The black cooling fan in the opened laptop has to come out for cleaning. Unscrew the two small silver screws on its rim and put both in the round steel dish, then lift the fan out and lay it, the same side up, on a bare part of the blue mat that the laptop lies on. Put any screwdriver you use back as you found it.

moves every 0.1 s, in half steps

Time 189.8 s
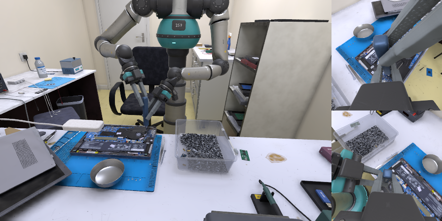C528 R479578404538581456424500435019e416527485 L479596404446570454435500576019e572550462

hold
hold
hold
hold
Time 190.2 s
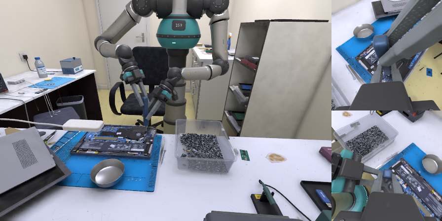C528 R479578404538581456424500435019e416527485 L479596404446570454435500576019e572550462

hold
hold
hold
hold
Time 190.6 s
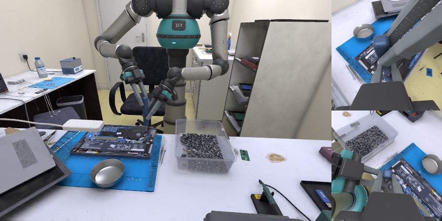C528 R479578404538581456424500435019e416527485 L479596404446570454435500576019e572550462

hold
hold
hold
hold
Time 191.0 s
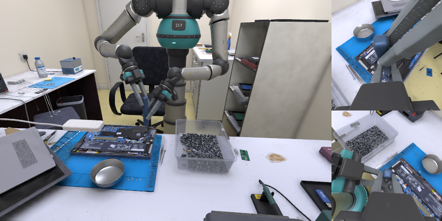C528 R479578404538581456424500435019e416527485 L479596404446570454435500576019e572550462

hold
hold
R500502502
hold
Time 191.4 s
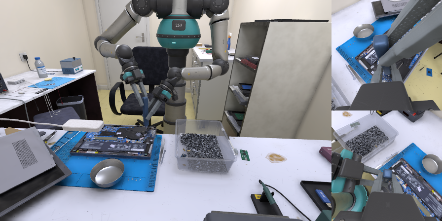C528 R479578404538581456424500435019e416527485 L480596404446570454435500576019e572550463

hold
hold
hold
hold
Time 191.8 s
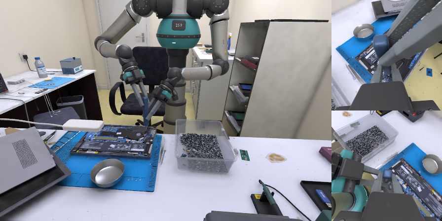C528 R479579404538581456424500435019e416527485 L480596404446570454435500576019e572550463

hold
hold
hold
hold
